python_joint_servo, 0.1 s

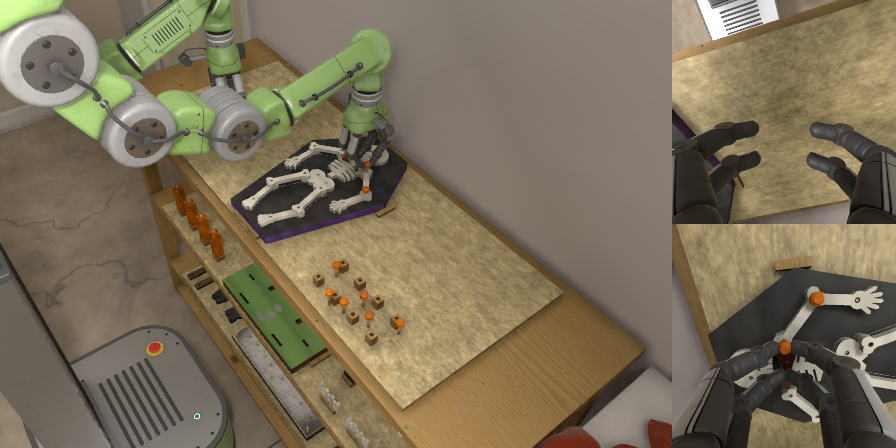R joints -3 29 22 49 137 124 -35, 626 -166 71, 0 0 -100, -100 8 0, 9, tips 18 -11 146, 18 14 146, -18 6 146, -18 -5 146. L joints -9 -8 46 78 113 156 15, 479 139 102, 0 0 -100, 29 96 0, 50, tips 19 33 132, 18 -33 132, -18 -33 132, -18 33 132. Torso joints 792. Base. Camera -20 -911 893, 42 55 -72, 80 -60 2
right.servo_j([-0.058, 0.513, 0.387, 0.848, 2.387, 2.167, -0.617])
right.gripper.move(0.009)
right.move_thumb(0.018, -0.011, 0.146)
right.move_index(0.018, 0.014, 0.146)
right.move_middle(-0.018, 0.006, 0.146)
right.move_ring(-0.018, -0.005, 0.146)
left.servo_j([-0.150, -0.140, 0.811, 1.356, 1.968, 2.722, 0.260])
left.gripper.move(0.050)
left.move_thumb(0.019, 0.033, 0.132)
left.move_index(0.018, -0.033, 0.132)
left.move_middle(-0.018, -0.033, 0.132)
left.move_ring(-0.018, 0.033, 0.132)
torso.move(0.792)
base.move(0.000, 0.000, 0.000)

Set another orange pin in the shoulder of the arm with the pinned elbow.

right.servo_j([-0.059, 0.513, 0.378, 0.849, 2.396, 2.153, -0.608])
right.gripper.move(0.000)
right.move_thumb(0.018, 0.001, 0.140)
right.move_index(0.018, -0.003, 0.139)
right.move_middle(-0.018, -0.010, 0.137)
right.move_ring(-0.018, 0.012, 0.137)
left.move_thumb(0.019, 0.033, 0.133)
